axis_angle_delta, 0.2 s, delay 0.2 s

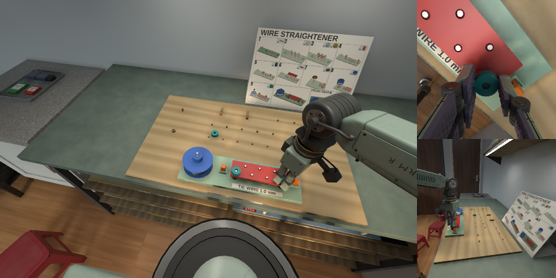R 518 -148 837, 0 0 -100, 74 -67 0, 25. Base. Camera 231 16 1316, 62 13 -77, 21 -98 0

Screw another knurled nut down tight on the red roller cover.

position: 0.0 0.1 0.0; rotation: 0.64 -0.04 -0.77 0.2; gripper: 4.0
base: 0.0 0.0 0.0
